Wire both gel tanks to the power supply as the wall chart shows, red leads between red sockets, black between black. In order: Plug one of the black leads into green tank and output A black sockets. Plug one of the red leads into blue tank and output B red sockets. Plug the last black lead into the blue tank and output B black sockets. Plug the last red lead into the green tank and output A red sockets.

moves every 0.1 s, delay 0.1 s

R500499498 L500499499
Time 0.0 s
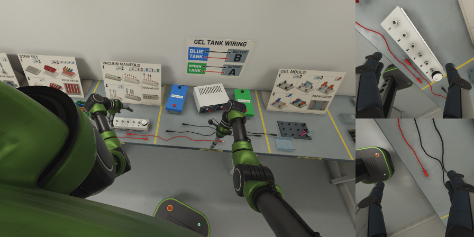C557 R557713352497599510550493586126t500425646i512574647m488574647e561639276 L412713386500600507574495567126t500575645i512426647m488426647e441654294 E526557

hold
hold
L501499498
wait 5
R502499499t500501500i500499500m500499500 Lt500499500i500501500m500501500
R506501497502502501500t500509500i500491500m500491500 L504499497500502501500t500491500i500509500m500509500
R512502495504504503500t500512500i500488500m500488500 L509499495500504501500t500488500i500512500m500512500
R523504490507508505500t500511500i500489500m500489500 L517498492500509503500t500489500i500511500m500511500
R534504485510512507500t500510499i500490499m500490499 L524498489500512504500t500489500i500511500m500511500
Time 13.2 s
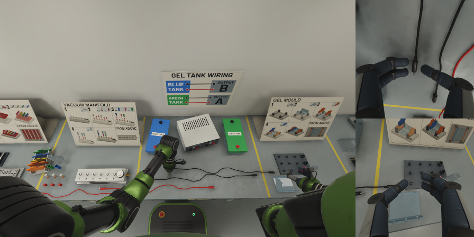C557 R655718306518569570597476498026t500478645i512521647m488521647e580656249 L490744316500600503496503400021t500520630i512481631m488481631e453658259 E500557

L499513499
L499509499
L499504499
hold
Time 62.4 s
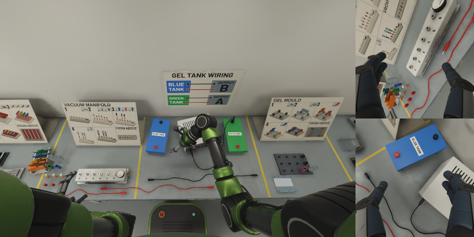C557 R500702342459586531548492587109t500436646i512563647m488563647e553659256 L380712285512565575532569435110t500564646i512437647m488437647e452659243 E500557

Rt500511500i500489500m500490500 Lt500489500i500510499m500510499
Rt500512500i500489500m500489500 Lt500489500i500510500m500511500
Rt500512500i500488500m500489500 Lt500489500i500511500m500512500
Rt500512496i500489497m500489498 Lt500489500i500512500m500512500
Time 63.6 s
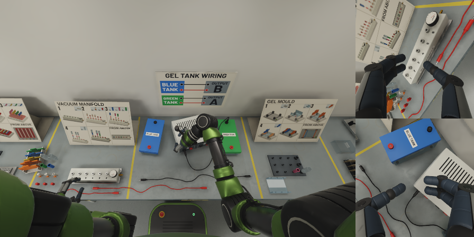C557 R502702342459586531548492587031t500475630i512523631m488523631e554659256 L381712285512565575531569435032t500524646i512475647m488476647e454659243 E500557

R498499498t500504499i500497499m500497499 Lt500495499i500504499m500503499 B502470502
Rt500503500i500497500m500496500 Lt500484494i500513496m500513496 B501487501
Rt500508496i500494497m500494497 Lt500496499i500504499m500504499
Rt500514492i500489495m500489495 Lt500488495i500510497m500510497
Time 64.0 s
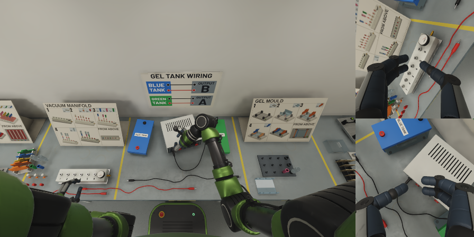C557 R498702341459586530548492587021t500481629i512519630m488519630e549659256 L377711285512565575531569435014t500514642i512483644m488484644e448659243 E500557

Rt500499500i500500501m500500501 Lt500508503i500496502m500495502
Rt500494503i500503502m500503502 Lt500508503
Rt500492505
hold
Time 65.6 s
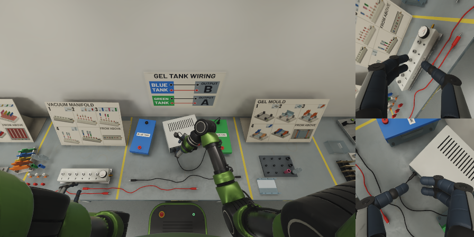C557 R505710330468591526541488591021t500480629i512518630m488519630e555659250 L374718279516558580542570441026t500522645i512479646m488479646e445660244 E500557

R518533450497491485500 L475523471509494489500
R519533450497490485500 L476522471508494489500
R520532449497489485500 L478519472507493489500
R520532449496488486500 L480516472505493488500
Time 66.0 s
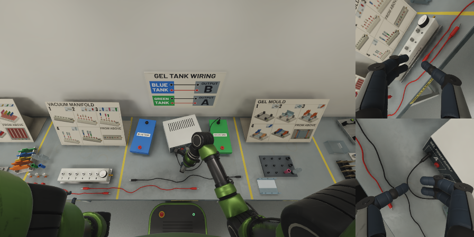C557 R510720316480596521530486594021t500480629i512518630m488519630e558659240 L366724271517549586553569450026t500522645i512479646m488479646e429658242 E500557

R521531449496487486500 L484512474504493487500
R521531449496487486500 L488509476502493486500
R521530450497486487500 L491505478501493486500
R520528454497486489500 L493502481500494487500
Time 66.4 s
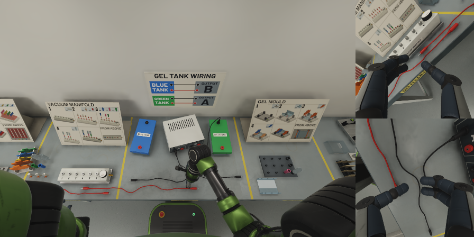C557 R517731299492599515513486598021t500480629i512518630m488519630e563659233 L362728263517543589567562458026t500522645i512479646m488479646e416654237 E500557

R517522462498488491500 L496500485500496489500
R513516472498491493500 L498499490500497492500
R508509484
L500500497
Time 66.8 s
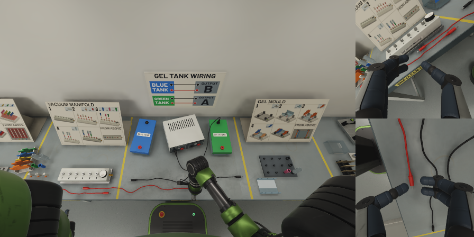C557 R522737289500599513501487599021t500480629i512518630m488519630e566658229 L360728260517540590574554461026t500522645i512479646m488479646e410652235 E500557

hold
hold
L501499500
hold
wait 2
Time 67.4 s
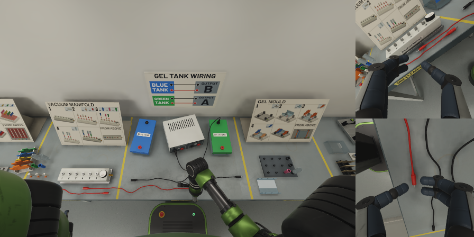C557 R522737288500599512500488599021t500480629i512518630m488519630e567658229 L360728259517541590575554461026t500522645i512479646m488479646e409652235 E500557

hold
R501501500 L501499501
hold
hold
R501500500
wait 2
R501504500497499500500
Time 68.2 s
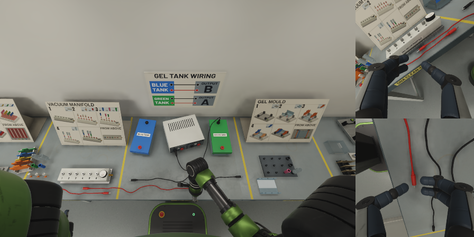C557 R522737288500599512500488599021t500480629i512518630m488519630e566658229 L360728260517541590575554461026t500522645i512479646m488479646e409652235 E500557

R500509501495499500500
R500517502491499500500
R500521502490499500500
R500522502492499500500
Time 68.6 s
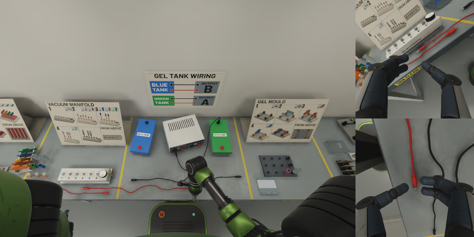C557 R521742289500600504499496600021t500480629i512518630m488519630e563659233 L360728260517541590575554461026t500522645i512479646m488479646e409652235 E500557

R501519500495500500500
R501514500
R501509500
hold
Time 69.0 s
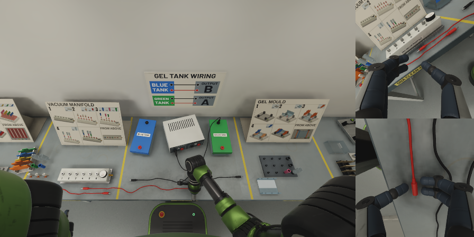C557 R522747289500600500499500600021t500480629i512518630m488519630e561659237 L360728260517541590575554461026t500522645i512479646m488479646e410652234 E500557

R501502499
hold
hold
Rt500505500i500495500m500495500
R501501500
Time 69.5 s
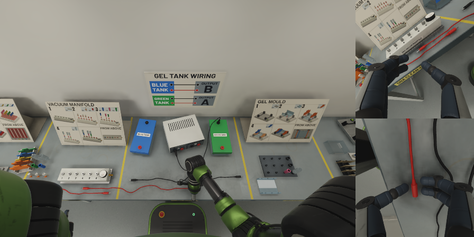C557 R522747289500600500499500600019t500481629i512518630m488518630e561659237 L360728260517541590575554461026t500522645i512479646m488479646e410652235 E500557

Rm500495500
R501501500t500504500i500495500m500495500
Rt500504501i500495500m500495500
Rt500504501m500495500
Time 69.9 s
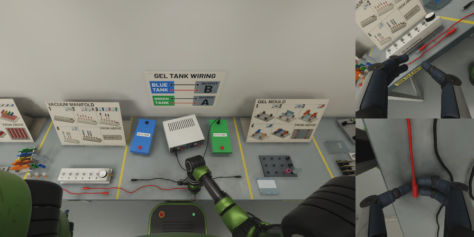C557 R521748289500600500499500600008t500487629i512511630m488512631e561659237 L360728260517541590575554461026t500522645i512479646m488479646e410652235 E500557

Rt500499501i500495500m500501500
Rt500501499i500499499m500499499
Rt500504498i500497498m500496498
hold
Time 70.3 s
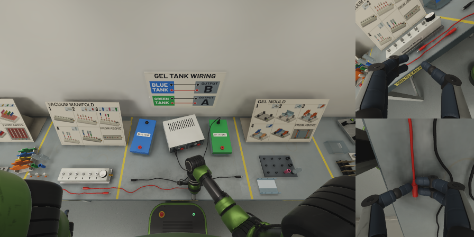C557 R521748289500600500499500600006t500488629i512510630m488512631e561659237 L360728260517541590575554461026t500522645i512479646m488479646e410652235 E500557

hold
Rt500503499
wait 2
R501498500
R501495500
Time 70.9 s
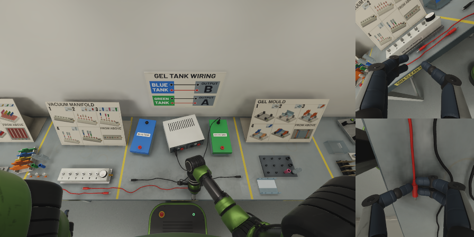C557 R521748289500600500499500600005t500488629i512510630m488511631e561659237 L360728260517541590575554461026t500522645i512479646m488479646e410652235 E500557

R501490500
R501486500
R500482500
R500481499
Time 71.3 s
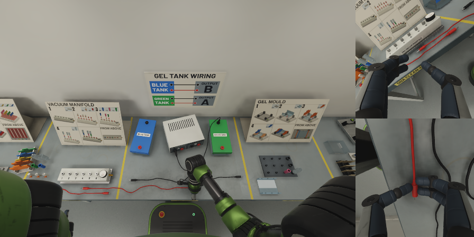C557 R522744289500600500499500600006t500488629i512510630m488511631e561659236 L360728260517541590575554461026t500522645i512479646m488479646e410652235 E500557

R500485499
R501492499
hold
hold
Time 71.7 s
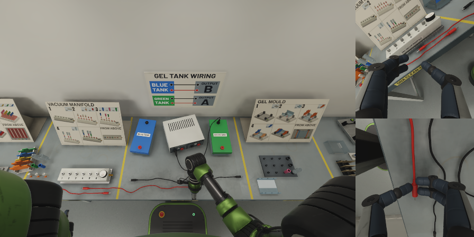C557 R521740289500600500499500600006t500488629i512510630m488511631e562659235 L360728260517541590575554461026t500522645i512479646m488479646e410652235 E500557

hold
R501496500502500500500t500506497i500496498m500494497
R501492499505500501500t500510494i500493496m500492495
R498487499508499503500t500511493i500492495m500491495
R495483500510498506500
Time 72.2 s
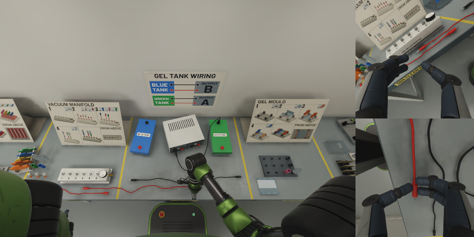C557 R521739289500600503499497600004t500489628i512510630m488511631e564658232 L360728260517541590575554461026t500522645i512479646m488479646e410652234 E500557

R489481503509496511500
R484481505507494516500
R479483507505491519500
R476483508504489521500
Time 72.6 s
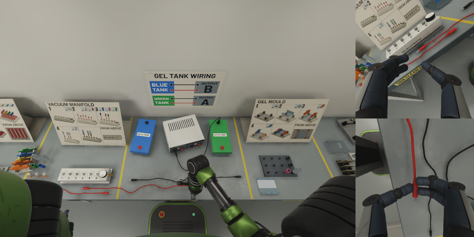C557 R517733290487598512495487599003t500490628i512510630m488511631e566658228 L360728260517541590575554461026t500522645i512479646m488479646e409652235 E500557

R474482510504488522500
R474481511505488522500
R474480512505487522500
R473479512506487522500
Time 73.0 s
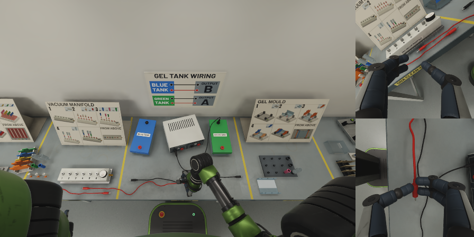C557 R508727293462592513486480597003t500490628i512510630m488511631e565658227 L360728260517541590575554461026t500522645i512479646m488479646e409652235 E500557

R473478513506486521500
R473477514507486521500
R473476514507485520500
R473475515507485520500
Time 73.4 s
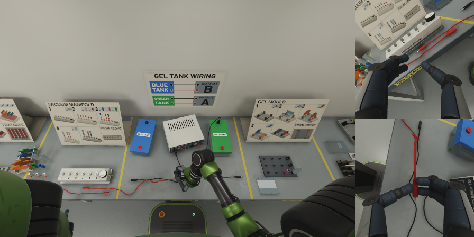C557 R498719298440579511477470592003t500490627i512510630m488511631e563658231 L360728260517541590575554461026t500522645i512479646m488479646e409652235 E500557

R473474515507484519500
R474474515508484518500
R474474514508484518500
R474473514509484518500
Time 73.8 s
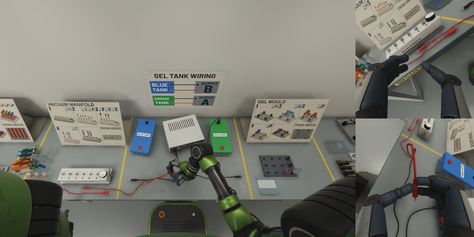C557 R489711302423564505469456585003t500490627i512510630m488511631e560659237 L360728260517541590575554461026t500522645i512479646m488479646e409652235 E500557

R474473514509483518500
R474472514509483517500
R474472513509482516500
R474471512509482516500
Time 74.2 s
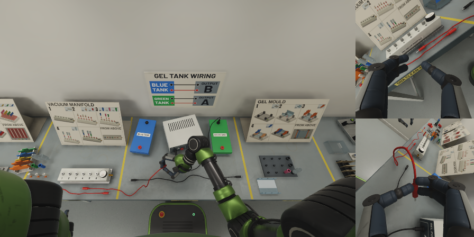C557 R479702307412547494464442573003t500490627i512510630m488511631e556660245 L360728260517541590575554461026t500522645i512479646m488479646e410652235 E500557

R473470512510482516500
R473469512510482516500
R473469511510482515500
R472469510510482515500
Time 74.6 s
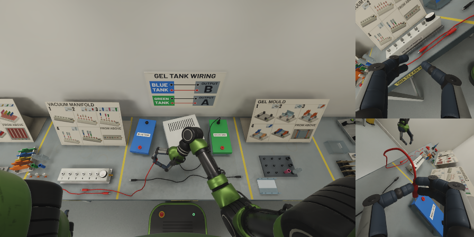C557 R470692310408533480462428558003t500490627i512509630m488511631e551659255 L360728260517541590575554461026t500522645i512479646m488479646e410652234 E500557

R471468509511482514500
R471468508511482514500
R470467506512482514500
R469467505512482514500
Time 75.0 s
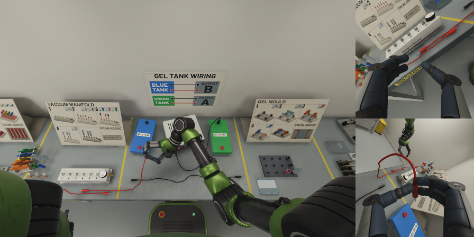C557 R460681313409521464464416541003t500490627i512509630m488511631e545656266 L360728259517541590575554461026t500522645i512479646m488479646e410652234 E500557

R468466503512482514500
R467465502512482513500
R466465500513483513500
R464465498514483513500
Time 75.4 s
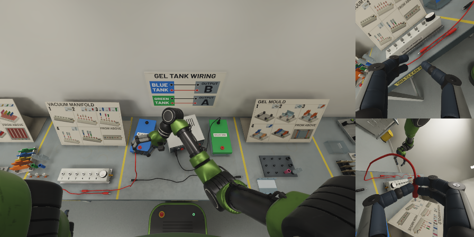C557 R450670314416513448471407522003t500490627i512509630m488511631e537652275 L360728259517541590575554461026t500522645i512479646m488479646e410652234 E500557

R463465496515484513500
R462465494515484513500
R461466492516485513500
R460466490516485513500
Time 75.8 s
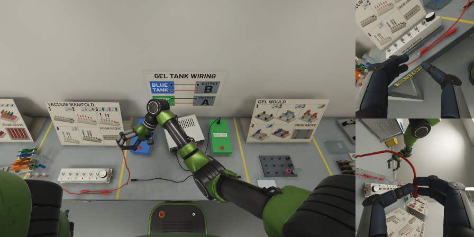C557 R438659313425511435483401502003t500490627i512509630m488511631e527646282 L360728259517541590575554461026t500522645i512479646m488479646e410652234 E500557

R459466488517486513500
R459467486518488513500
R459468484519489513500
R459469483519491514500
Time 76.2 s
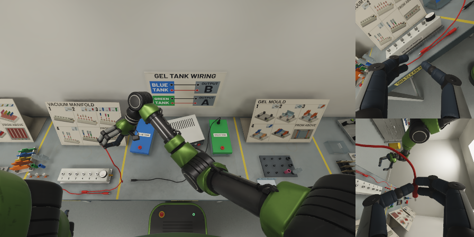C557 R424648309434514426499402482003t500490627i512509630m488511631e518640285 L360728259517541590575554461026t500522645i512479646m488479646e410652234 E500557

R459470482519492514500
R460472481520494515500
R462472481520495515500
R464473481520497515500
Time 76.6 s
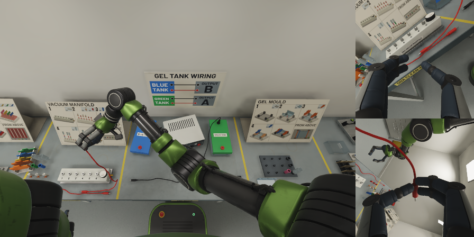C557 R411639303438521424517409461003t500490627i512509630m488511631e510636284 L361728259517541590575554461026t500522645i512479646m488479646e410652234 E500557

R466473482520498516500
R468474482520500516500
R471474483519501517500
R475473484519502517500
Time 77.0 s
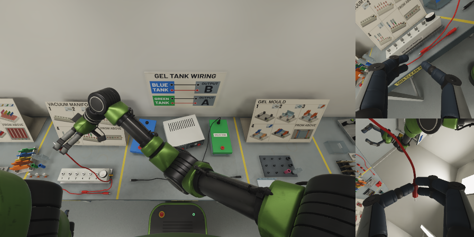C557 R399631298436527428533425443003t500490627i512509630m488511631e506635281 L361728259517541590575554461026t500522645i512479646m488479646e411652234 E500557

R478473484518503518500
R482473485518503518500
R485471487516504516500
R488468489513503514500
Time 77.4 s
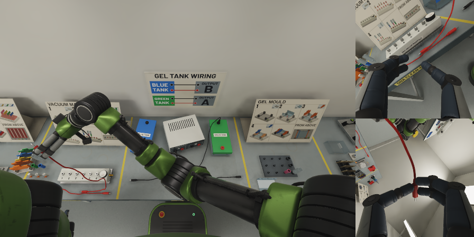C557 R391623294429528435544446428003t500490627i512509630m488511631e505637276 L361728259517541590575554461026t500522645i512479646m488479646e411652234 E500557

R492463492509503510500
R496461494505501507500
R499461497
R500464498
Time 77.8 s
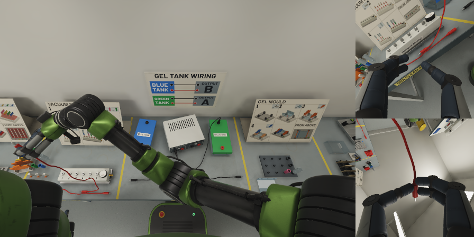C557 R388611292424526440547458422003t500490627i512509630m488511631e502635276 L361728260517541590575554461026t500522645i512479646m488479646e410652235 E500557

R501468499
R501472499
R502476499
R502478499
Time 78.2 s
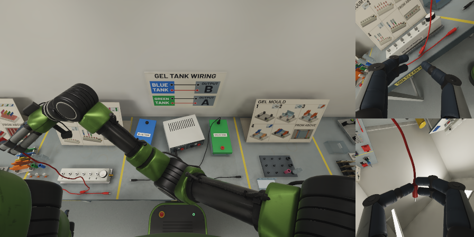C557 R388601291424525440548459422003t500490627i512509630m488511631e499631277 L361728259517541590575554461026t500522645i512479646m488479646e411652234 E500557

R502483499
R502487499
hold
R501496498
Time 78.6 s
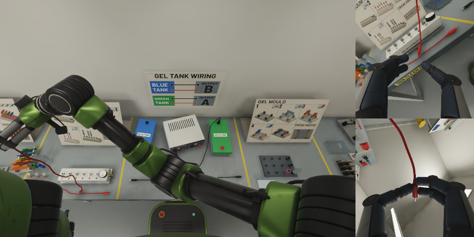C557 R388596291424525440548459422003t500490627i512509630m488511631e497629278 L361728259517541590575554461026t500522645i512479646m488479646e411652234 E500557

R501498498501500500500
hold
hold
hold
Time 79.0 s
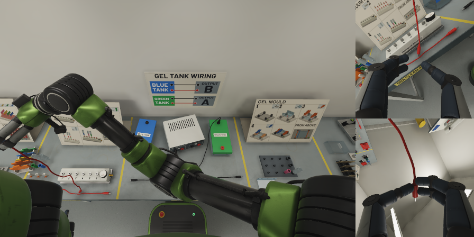C557 R388595291424526440548459422003t500490627i512509630m488511631e497629278 L361728259517541590575554461026t500522645i512479646m488479646e411652234 E500557

hold
hold
R502499498
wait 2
R499499497 L501500500500501501500
R495498495 L501501501499502502500
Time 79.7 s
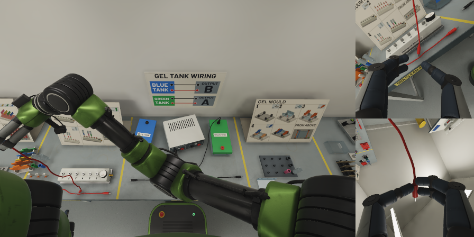C557 R388595291424526440548459422003t500490627i512509630m488511631e497629278 L361728260517541590575554461026t500522645i512479646m488479646e411652234 E500557

R488498493 L501503503498504503500
R483498491 L502505505498505504500
R479498490 L504506506
R478499490 L507506506
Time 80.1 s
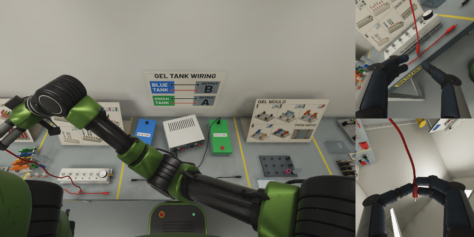C557 R382595289424526440548459422003t500490627i512509630m488511631e494627277 L361730261520543588570556456026t500522645i512479646m488479646e411652236 E500557

R481499491 L510504504500499499500
R485499492 L511502502501496497500
R491499494 L511501501502496496500
L509501500502496496500
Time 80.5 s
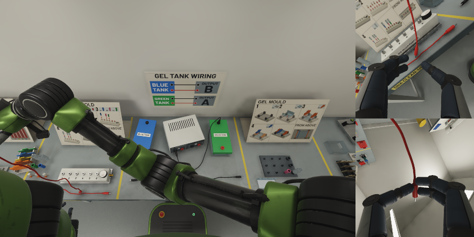C557 R377595287424526440548459422003t500490627i512509630m488511631e491624276 L364731262519542589573555459026t500522645i512479646m488479646e413653236 E500557

L506501500
hold
hold
hold
